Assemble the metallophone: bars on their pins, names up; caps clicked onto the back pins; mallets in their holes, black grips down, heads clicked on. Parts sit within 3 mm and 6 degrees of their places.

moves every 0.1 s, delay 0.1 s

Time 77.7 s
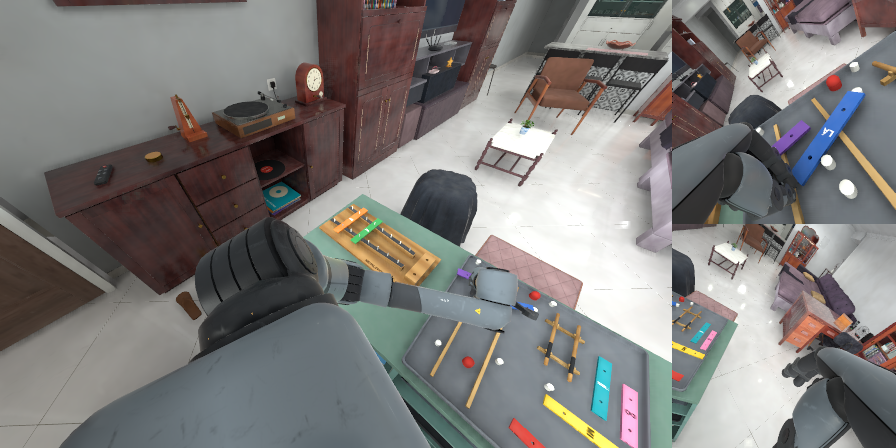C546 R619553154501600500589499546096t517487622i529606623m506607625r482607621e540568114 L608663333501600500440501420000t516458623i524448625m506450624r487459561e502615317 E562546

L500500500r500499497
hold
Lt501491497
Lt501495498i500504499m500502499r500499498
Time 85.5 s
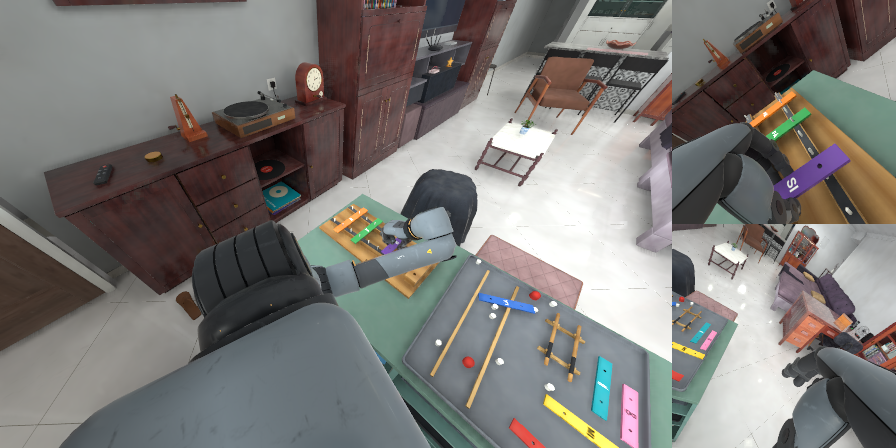C546 R619552154501600500589499546096t517487622i529606623m506607625r482607621e541568114 L550652375508600502568497427021t516472623i525435624m506434625r487458557e484620315 E562546

hold
hold
L500501499502500500500
L501503498503500501500
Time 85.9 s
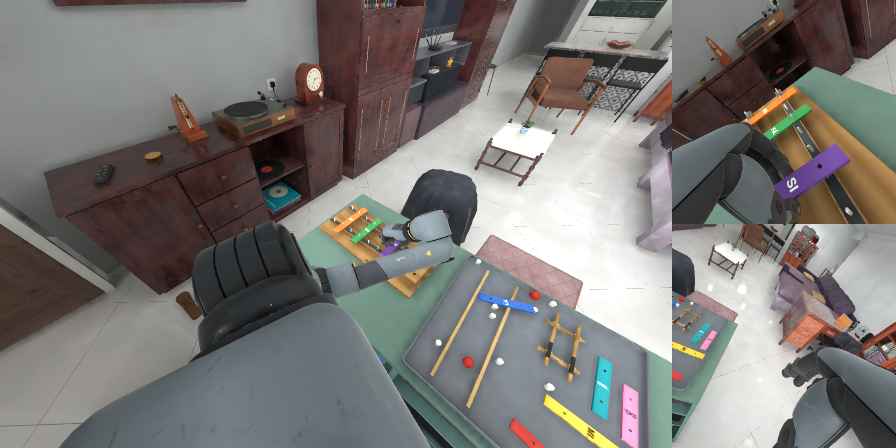C546 R619552154501600500589499546096t517487622i529606623m506607625r482607621e541568114 L549654375507600503569497428021t516472623i525435624m506434625r487458557e483620315 E562546

L501504498
L501505500
L500507500
L500508500
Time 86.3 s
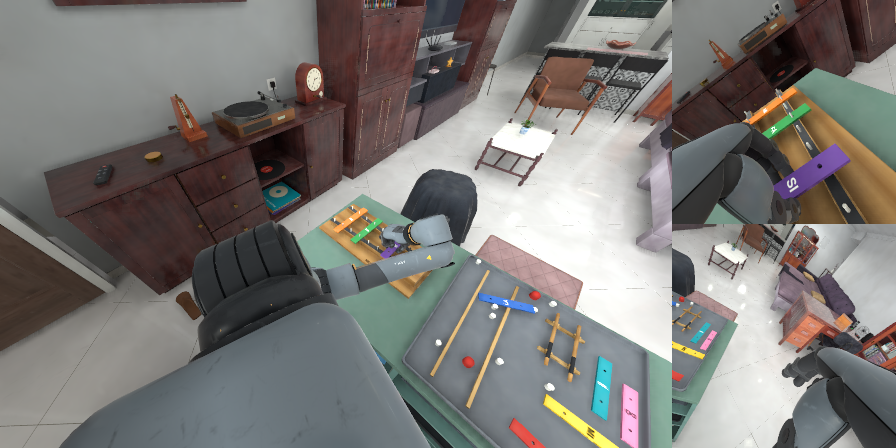C546 R619552154501600500589499546096t517487622i529606623m506607625r482607621e540568114 L550656375506600505569500428021t516472623i525435624m506434625r487458557e483620314 E562546

L499508500
L500507500
L500504500
hold
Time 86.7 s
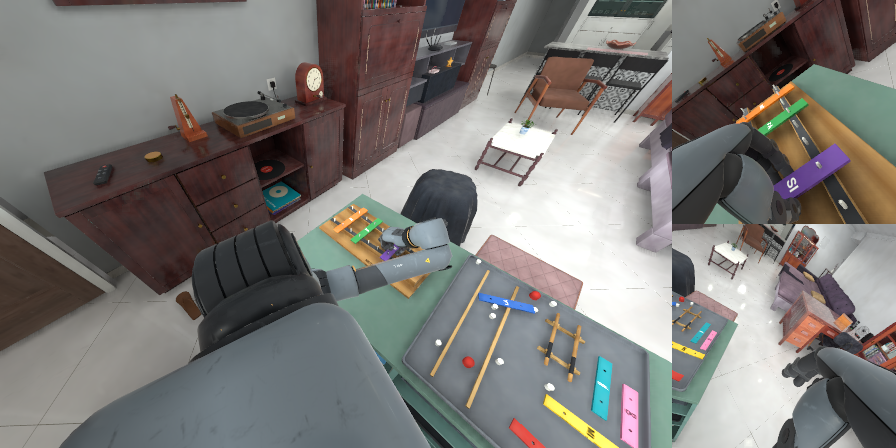C546 R619552154501600500589499546096t517487622i529606623m506607625r482607621e541568114 L550659375506600505569499428021t516472623i525435624m506434625r487458557e483620314 E562546

hold
Lt501493498i500504499m500504498
Lt500501500i500501500m500501500
Li500499500m500499500
Lt500501500i500498500m500498500
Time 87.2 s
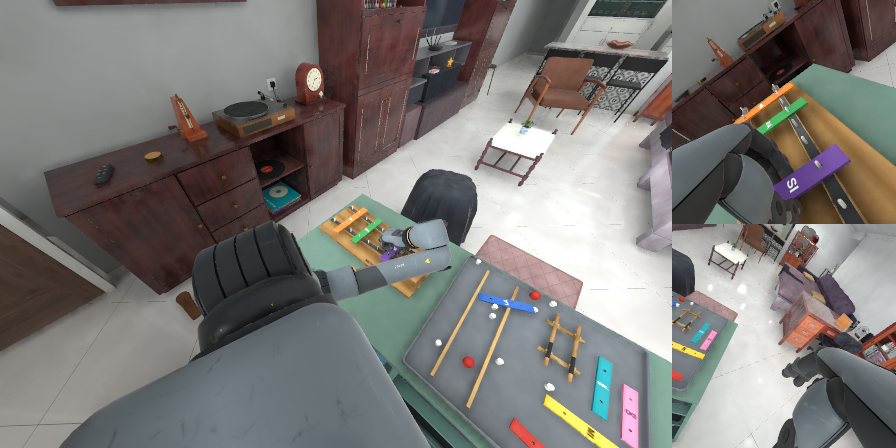C546 R619552154501600500589499546096t517487622i529606623m506607625r482607621e541568114 L550659375506600505569499428023t516474623i525434625m506434625r487458557e483620313 E562546

Lt500501500i500497500m500497500
hold
hold
Lm500499500r500501503
Lr500501505
